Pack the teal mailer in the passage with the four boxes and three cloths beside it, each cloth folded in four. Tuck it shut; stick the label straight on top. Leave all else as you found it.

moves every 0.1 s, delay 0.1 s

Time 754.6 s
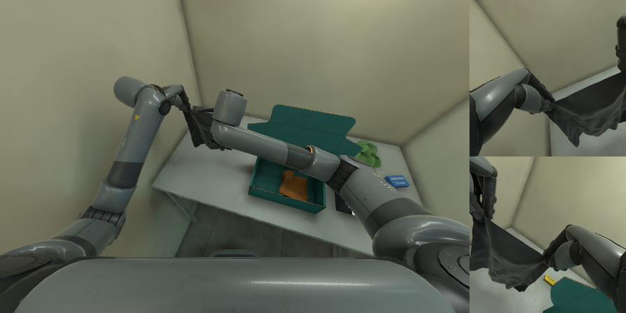C555 R493599368490596527515474595000t512546622i523547624m506555628r488543618e574589299 L452599380521595523486526404000t514459625i524449625m506448626r487452621e416607273 E500554

hold
hold
hold
hold
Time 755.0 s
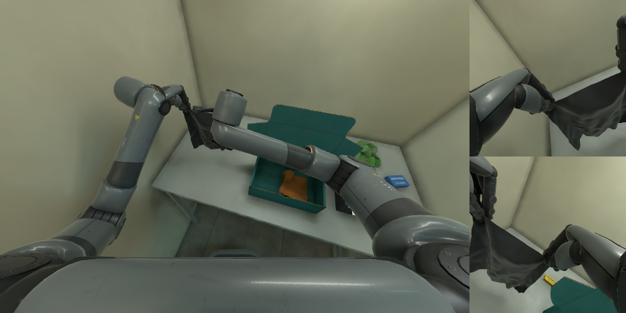C555 R493599368490596527515474595000t512546622i523547624m506555628r488543618e574589299 L452599380521595523486526404000t514459625i524449625m506448626r487452621e416607273 E500554

hold
hold
hold
hold
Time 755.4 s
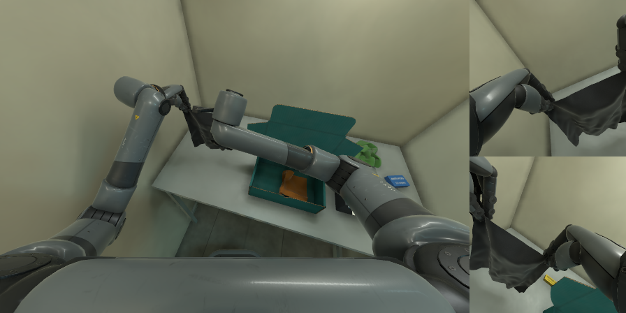C555 R493599368490596527515474595000t512546622i523547624m506555628r488543618e574589299 L452599380521595523486526404000t514459625i524449625m506448626r487452621e416607273 E500554

R500504502 L500504502
R500508505 L500508505
R501510507 L500510507
R501510507e502499501 L500509507
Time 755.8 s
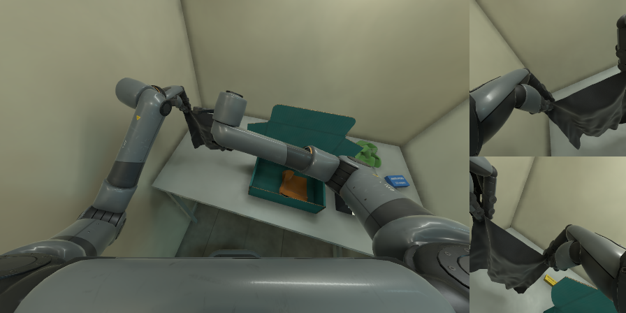C555 R493600369491596527515474595000t512546622i523547624m506555628r488543618e574590299 L452601381521595523486526404000t514459625i524449625m506448626r487452621e416607273 E500554

R500510504 L500510505
R499510501 L500510502
R498512497499500500500 L498512497499501500500
R498513493499501500500 L497513493499501501500
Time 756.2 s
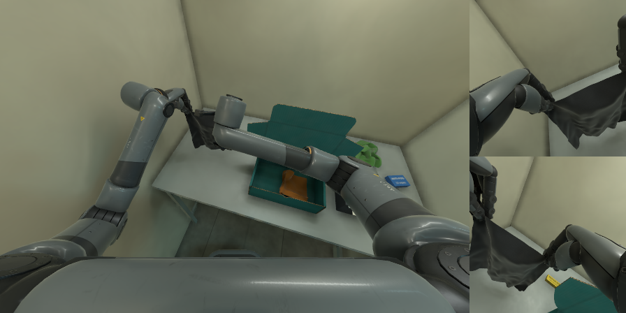C555 R493604371490596527515474595000t512546622i523547624m506555628r488543618e574590299 L452605383521595523486526404000t514459625i524449625m506448626r487452621e416608273 E500554

R497514489499502500500 L496514490499501501500
R496515487 L496514487
R495514487499501500500 L496515486499501501500
R495514486498502500500 L496515487499501501500
